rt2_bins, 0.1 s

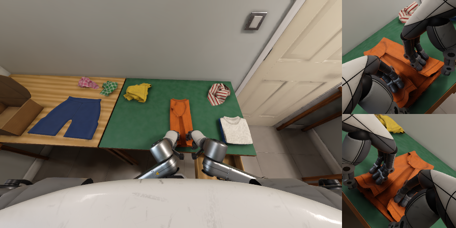R 363 -117 824, -1 11 -99, 96 28 2, 38, tips 14 23 134, 25 77 135, 7 78 135, -11 78 131. L 361 -26 824, 0 -11 -99, -96 27 -3, 38, tips 14 -24 134, 25 -78 135, 7 -78 135, -11 -78 132. Base. Head 0 56. Camera 123 -1 1498, 56 0 -83, 0 -100 0

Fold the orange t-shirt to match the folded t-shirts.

0 128 128 128 128 128 128 161 128 128 128 128 128 128 128 128 128 128 128 128 129 127 127 128 128 128 161 128 128 128 128 128 128 128 128 128 128 128 128 128 128 128 128 128
